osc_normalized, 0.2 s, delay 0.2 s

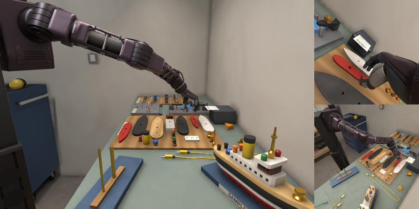R 599 -422 83, 1 -2 -100, 57 -82 2, 28, tips 13 20 104, 20 60 105, 5 61 104, -9 33 55, -18 33 49. Base. Camera -237 -825 357, 78 58 -26, 59 -80 -1

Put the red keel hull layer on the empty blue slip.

[-0.011, -0.003, 0.006, 0.001, -0.003, 0.000, 0.12, 0.000, 0.000, 0.000, 0.000, 0.000, 0.000, 0.000, 0.000, 0.000, 0.000, 0.000, 0.000, 0.000, 0.000, 0.000, 0.033, 0.014, 0.000]
